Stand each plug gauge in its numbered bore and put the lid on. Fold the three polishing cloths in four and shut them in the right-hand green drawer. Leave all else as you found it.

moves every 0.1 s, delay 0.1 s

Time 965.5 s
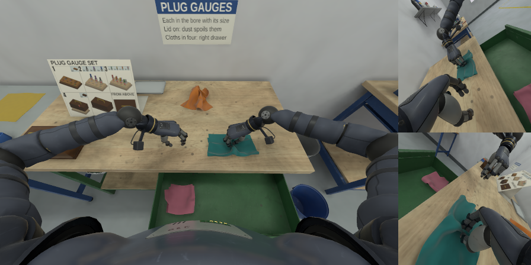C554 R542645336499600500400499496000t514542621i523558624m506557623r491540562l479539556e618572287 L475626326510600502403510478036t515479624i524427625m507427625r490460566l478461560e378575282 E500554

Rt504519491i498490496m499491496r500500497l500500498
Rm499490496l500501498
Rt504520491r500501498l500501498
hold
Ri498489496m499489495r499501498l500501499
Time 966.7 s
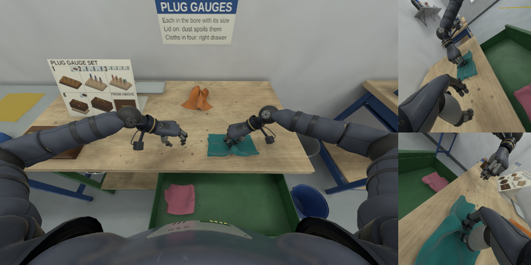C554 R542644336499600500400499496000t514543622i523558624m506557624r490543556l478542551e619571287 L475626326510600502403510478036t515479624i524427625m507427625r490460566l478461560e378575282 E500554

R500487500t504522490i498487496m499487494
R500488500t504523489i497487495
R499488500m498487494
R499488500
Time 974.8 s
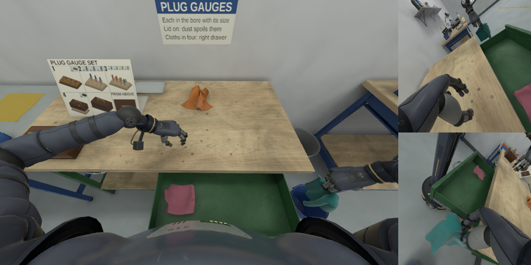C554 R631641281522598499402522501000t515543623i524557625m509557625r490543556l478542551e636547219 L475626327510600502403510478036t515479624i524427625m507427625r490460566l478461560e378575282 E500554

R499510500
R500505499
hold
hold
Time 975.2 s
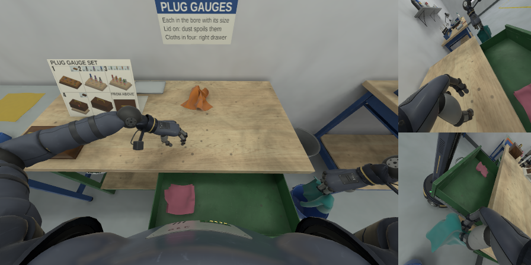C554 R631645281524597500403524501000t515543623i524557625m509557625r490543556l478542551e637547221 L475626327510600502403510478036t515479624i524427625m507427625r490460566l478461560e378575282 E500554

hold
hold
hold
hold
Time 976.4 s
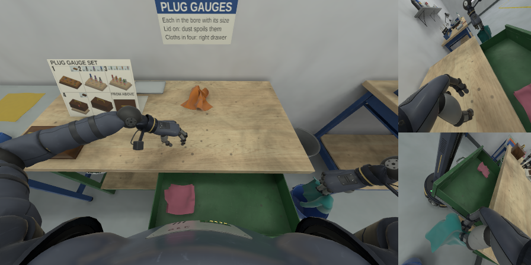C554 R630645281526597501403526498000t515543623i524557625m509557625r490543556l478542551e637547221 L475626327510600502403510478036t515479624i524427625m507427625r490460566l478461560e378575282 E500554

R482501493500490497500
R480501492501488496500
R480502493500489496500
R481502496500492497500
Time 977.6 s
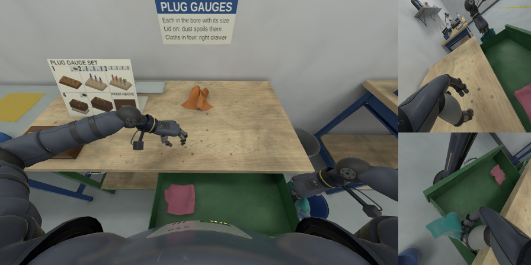C554 R606649280540591508410541483000t515543623i524557625m509557625r490543556l478542551e638547227 L475626327510600502403510478036t515479624i524427625m507427625r490460566l478461560e378575282 E500554

R481509503501504496500
R481510503500504496500
R482511503500505495500
R482511502501505495500
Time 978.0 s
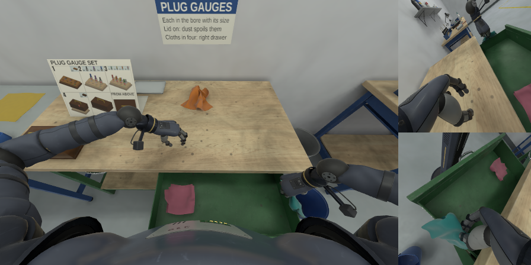C554 R598653281546588506412547488000t515543623i524557625m509557625r490543556l478542551e639551236 L475626327510600502403510478036t515479624i524427625m507427625r490460566l478461560e378575282 E500554

R482511501501504496500
R483512501501504496500
R483513501500504496500
R483514500500503496500e494515527
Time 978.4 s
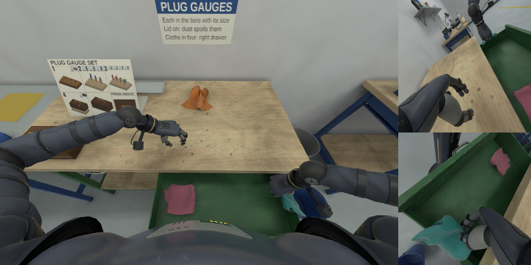C554 R591658282553585504415553495000t515543623i524557625m509557625r490543556l478542551e638557246 L475626327510600502403510478036t515479624i524427625m507427625r490460566l478461560e378575282 E500554

R484514500500503496500e493514527
R485514500501503497500e493513524
R485515499500503497500e492516522
R486514499500503496500
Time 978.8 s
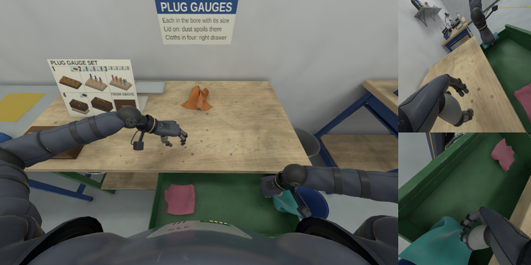C554 R584664282557582501418557499000t515542623i524557625m509557625r490543556l478542551e635563257 L475626326510600502403510478036t515479624i524427625m507427625r490460566l478461560e378575282 E500554

R488511500
R492507500500501498500
R496504500
hold
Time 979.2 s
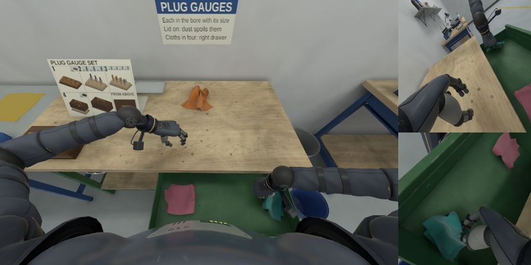C554 R580668282561580500420561501000t515543623i524557625m509557625r490543556l478542551e632569264 L475626326510600502403510478036t515479624i524427625m507427625r490460566l478461560e378575282 E500554

hold
hold
hold
R497501500
R494504500
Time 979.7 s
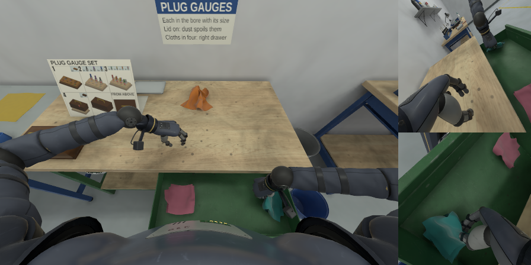C554 R580668282561580500420561501000t515542623i524557625m509557625r490543556l478542551e632570264 L475626327510600502403510478036t515479624i524427625m507427625r490460566l478461560e378575282 E500554

R490507500
R487509500
R486510500500500501500
R486510501
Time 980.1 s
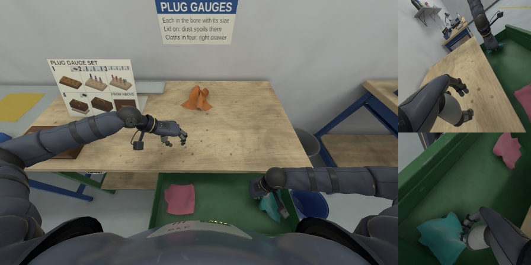C554 R575671282561580500420561501000t515543623i524557625m509557625r490543556l478542551e629573268 L475626327510600502403510478036t515479624i524427625m507427625r490460566l478461560e378575282 E500554

R486509501
R486509500501500502500
R487509500
R487508500500500503500
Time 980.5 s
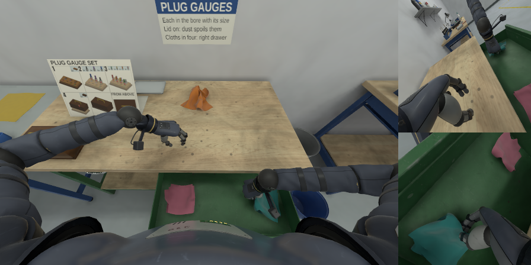C554 R569676282559581500419559501000t515543623i524557625m509557625r490543556l478542551e626578272 L475626327510600502403510478036t515479624i524427625m507427625r490460566l478461560e378575282 E500554

R487508500500500503500
R488508500500500503500
R490506500
R492504500500500502500
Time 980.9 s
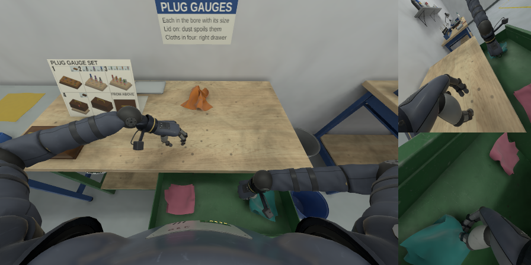C554 R564679282556583500417556501000t515543623i524557625m509557625r490543556l478542551e623582274 L475626327510600502403510478036t515479624i524427625m507427625r490460566l478461560e378575282 E500554

hold
R499501500
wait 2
Rt503524488
R499499500t502517492i498490496m497490495r500499502l500499501
R498499500t501501499i499499499m498499498r500499504l501499503
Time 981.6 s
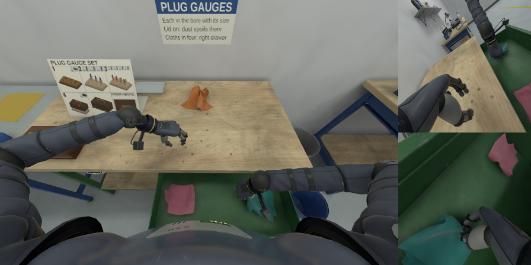C554 R562680282555584500416555501000t515542623i524557625m509557625r490543556l478542551e622583274 L475626327510600502403510478036t515479624i524427625m507427625r490460566l478461560e378575282 E500554

R498499500t500492501i500503500m498503500r500498508l501498507
R497499500t500485501i500509500m498510500l500498505
R497498500t500488502i500506501m499506501l500499502
R496498500t500490501i500507501m499507501r500500502l500500502
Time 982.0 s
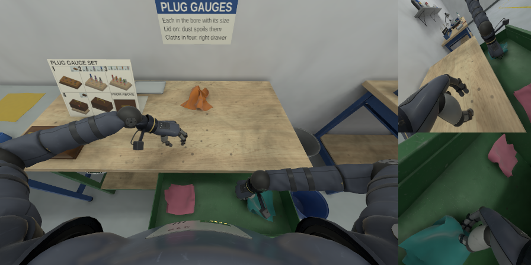C554 R561680282555584500416555501009t515536624i524560625m507560625r490541563l479540557e622584275 L475626327510600502403510478036t515479624i524427625m507427625r490460566l478461560e378575282 E500554

R497498500m500503500r500500502e498499504
R498498500t500498500l501499502e498498505
Rl500500501e499499502
Rl500500501
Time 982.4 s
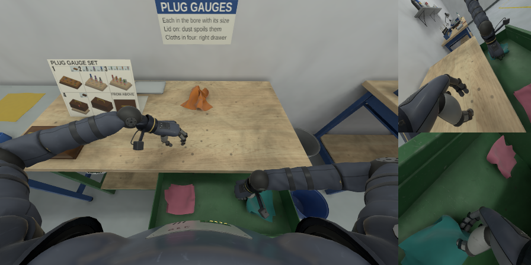C554 R560679282555584500416555501025t515527624i524567626m506567625r490540566l479539558e621583276 L475626327510600502403510478036t515479624i524427625m507427625r490460566l478461560e378575282 E500554

Rl500500501
hold
hold
R499498500500500501500
R497494500500500503500
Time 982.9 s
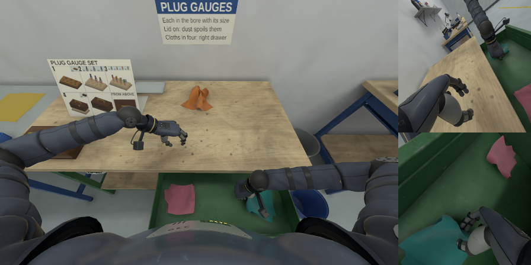C554 R560679282555584500416555501025t515527624i524567626m506567625r490540566l479539560e621583276 L475626327510600502403510478036t515479624i524427625m507427625r490460566l478461560e378575282 E500554

R495489500500500505500
R495486500500500507500t500499500i500501500m500501500
R495484500500500508500
R496481500500500508500m500501500
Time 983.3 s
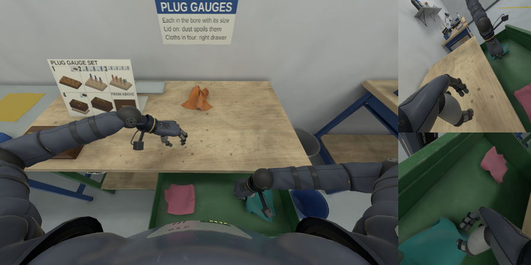C554 R558674282547588500412547501026t515526624i524567626m506567625r490540566l479539560e623581274 L475626327510600502403510478036t515479624i524427625m507427625r490460566l478461560e378575282 E500554

R498475502500501509500t500499500
R501469503500502511500t500499500i500501500m500501500
R503462503501502513500
R504457503501502515500t500499500i500502500m500501500
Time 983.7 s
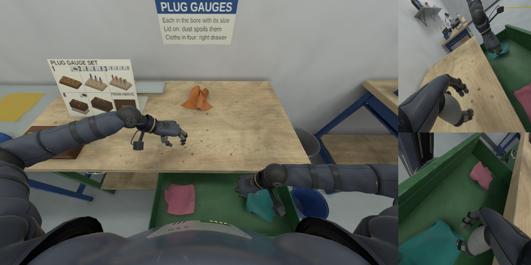C554 R557663283534594500406534503028t515525624i524568626m506568625r490540566l479539560e629573268 L475626326510600502403510478036t515479624i524427625m507427625r490460566l478461560e378575282 E500554

R503455505500502516500t500499500m500501500
R502456508500503516500m500501500
R498462516500504513500t500499500
R493468525500506510500
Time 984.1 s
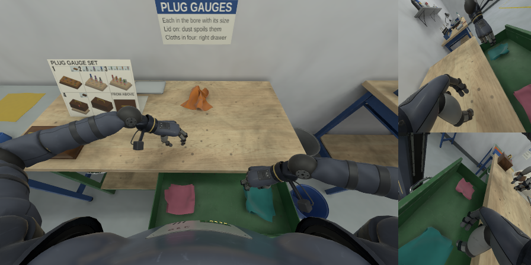C554 R557644286512599500401512507030t515524624i524570626m506570625r490540566l479539560e637560253 L475626327510600502403510478036t515479624i524427625m507427625r490460566l478461560e378575282 E500554

R488477534500508505500
R484485539500509502500
R482490542500509500500e490506536 L500500504500499500500
R482492543500509500500e488503538 L500501509500498501500
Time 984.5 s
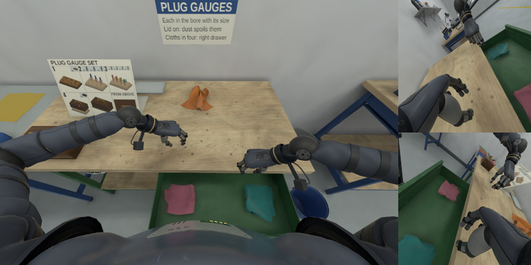C554 R551635300505600499402505518031t515524624i524570626m506570625r490540566l479539560e636559256 L475626327510600502403510477036t515479624i524427625m507427625r490460566l478461560e378575282 E500554

R482492543500509500500 L500501517500497502500
R482492542500509500500 L500502525499495502500t500499500
R482493543501510500500 L500502531499494502500t501500500
R482494544501510500500 L500502534499493503500t500499500
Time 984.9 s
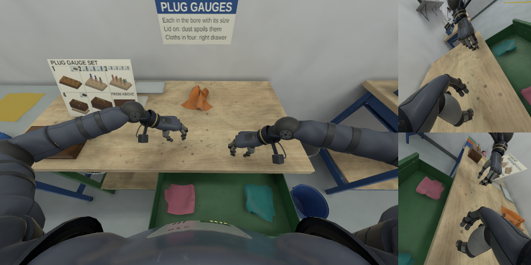C554 R543632319505600498405505531031t515524624i524570626m506570625r490540566l479539560e630560272 L475627335507600501404507472036t515478624i524427625m507427625r490460566l478461560e381576285 E500554

R482495543500509500500 L500503534499492503500i500501500m500501500
R483496543500509500500 L500503534499492503500m499500500e516498518
R483498544500509499500 L501502535499493503500t500496500i499502500m500502500r500500499l501500499
R484499544500509498500 L501502535499493503500t501500500i499500500m500501500r501500500l501500500
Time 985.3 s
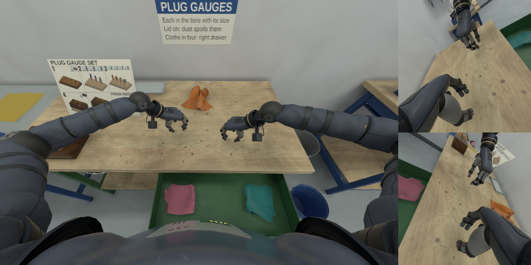C554 R536630337505600497410506544031t515524624i524570626m506570625r490540566l479539560e622562286 L475628350503600500408503461035t515478624i524428625m506428625r490460566l478461560e387576292 E500554

R484500544500508499500e473500529 L500503535499493503500t500496500i500502500m500502500r500500499l500500499
R485501544500508499500 L500503535499492503500t500501500i501500500m500501500r500500501l500500501
R485502544500509499500 L500502534499492503500t500501500
R485502544500509499500 L500502534499493503500
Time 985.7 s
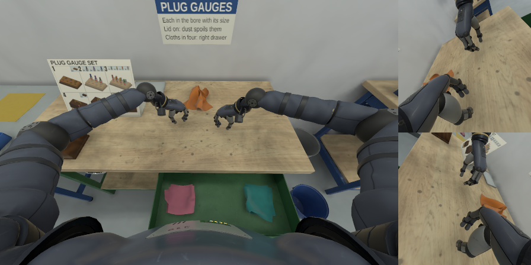C554 R529630356506600495417508555031t515524624i524570626m506570625r490540566l479539560e610563298 L475630365499600497413497451031t515476624i524429625m506429625r490460566l479461559e396576300 E500554

R485501544500509498500 L501502535499493503500
R485501544500509498500 L501502535499493503500t500499500i499501500
R485502543500508499500e463500520 L500502535499493503500t500499500
R486502540500508499500 L500503534499492503500t500500501
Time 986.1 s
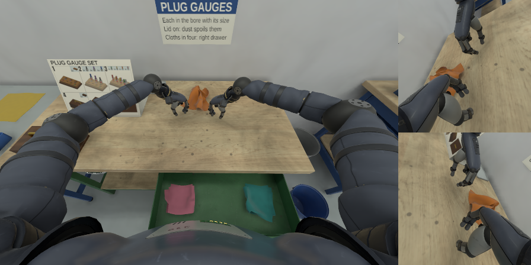C554 R523631375508599493425511565031t515524624i524570626m506570625r490540566l479539560e596565308 L475631380495600494418493443032t515477624i524429625m506429625r490460566l479461560e406575307 E500554

R489501534501507499500 L500502531500493503500
R492502526501505499500 L500502527500494503500
R495501517500503499500 L501501520500496502500t500499499
R496500510500502499500 L501500512500498501500t500499499
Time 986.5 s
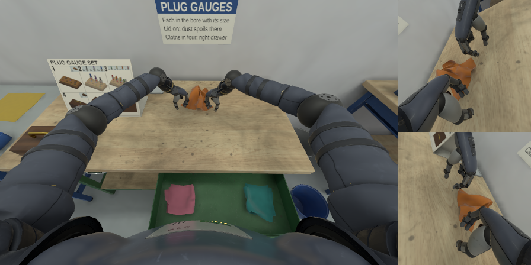C554 R518631388508599491431512572031t515524624i524570626m506570625r490540566l479539560e581565314 L474632392492599492425488435032t515477625i523430625m506429625r490460566l479461560e419574313 E500554

L500500505500499501500
R500500501
hold
hold
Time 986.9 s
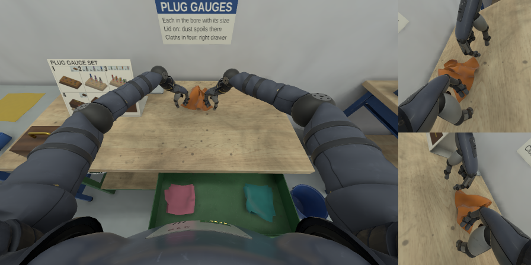C554 R518631390509599491432512572031t515524624i524570626m506570625r490540566l479539560e578566316 L475632394491599491426488434031t515476624i523430625m506429625r490460566l479461560e424573315 E500554

R500500500 B501500500
B509500500
B522500500
B532500500
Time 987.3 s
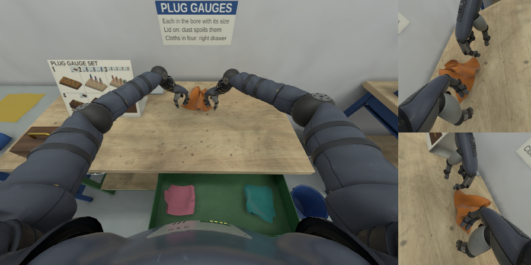C554 R518631391509599492432512572031t515524624i524570626m506570625r490540566l479539560e577566316 L475631395491599492426488434031t515476624i523430625m506429625r490460566l479461560e423573315 E500554

B532500500
B523500500
hold
hold
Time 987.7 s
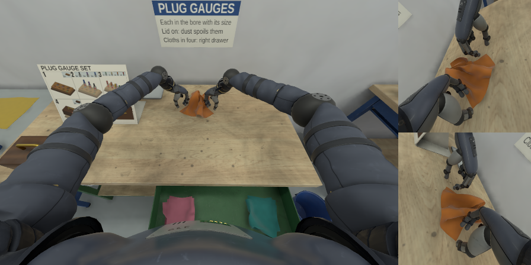C555 R518633389509599490432513572031t515524624i524570626m506570625r490540566l479539560e577566311 L475633393491599490426487434031t515476624i523430625m506429625r490460566l479461560e423573310 E500554

hold
hold
hold
hold
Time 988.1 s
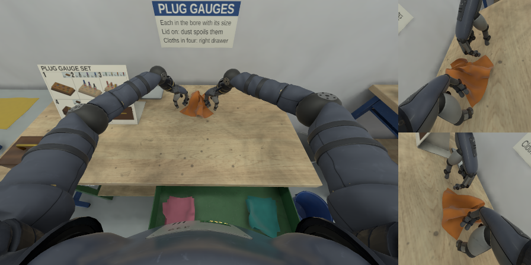C555 R518631389509599492432512572031t515524624i524570626m506570625r490540566l479539560e580565315 L474631393491599492426488434031t515476624i523430625m506429625r490460566l479461560e420573313 E500554

hold
hold
hold
hold
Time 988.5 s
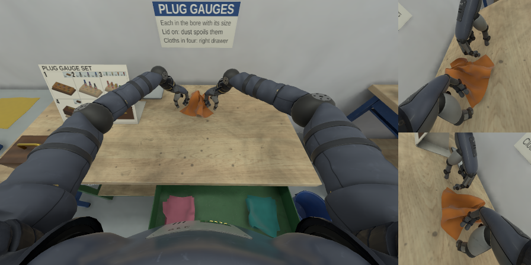C555 R518632390509599491432513572031t515524624i524570626m506570625r490540566l479539560e577566314 L475633394491599491426487434031t515476624i523430625m506429625r490460566l479461560e423573313 E500554

R500496495 L500496495
hold
hold
hold
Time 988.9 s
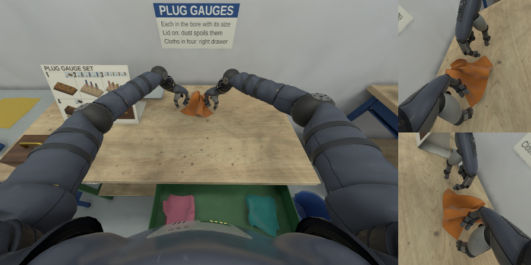C554 R518631391509599492432512572031t515524624i524570626m506570625r490540566l479539560e577566316 L475632395491599492426488434031t515476624i523430625m506430625r490460566l479461560e424573315 E500554

hold
R500501498 L500501498
R500504499 L500504499
R500510500 L500510500
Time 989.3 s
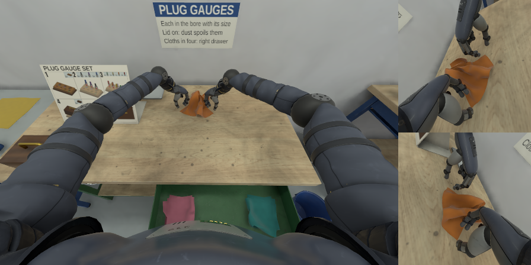C554 R518632391509599491432512572031t515524624i524570626m506570625r490540566l479539560e577566316 L475632395491599492426488434031t515476624i523430625m506430625r490460566l479461560e424573315 E500554

R501514502 L500514501
R501516501 L500515501
R501514500 L500514501
R501510500 L500511500
